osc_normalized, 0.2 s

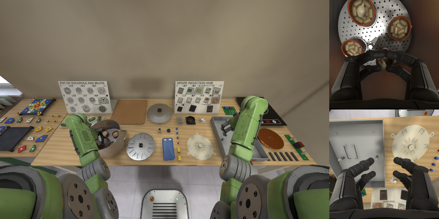R 455 -411 202, 0 0 -100, 0 100 0, 43, tips 18 -30 146, 18 30 146, -18 30 146, -18 -30 146. L 441 453 87, -1 -8 -100, -93 -36 4, 0, tips 19 8 130, 18 -5 130, -18 -13 131, -18 12 131. Base. Head 0 49. Camera 111 0 826, 65 0 -76, 0 -100 0

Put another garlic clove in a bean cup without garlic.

[0.000, 0.000, 0.000, 0.000, 0.000, 0.000, 0.31, 0.000, 0.000, 0.000, 0.000, 0.000, 0.000, 0.000, 0.000, 0.000, 0.000, 0.000, 0.000, 0.002, -0.001, -0.027, 0.000, 0.000, 0.000, 1.00, 0.000, 0.000, 0.000, 0.000, 0.000, 0.000, 0.000, 0.000, 0.000, 0.000, 0.000, 0.000, 0.000, 0.000, 0.000, 0.000, 0.000]
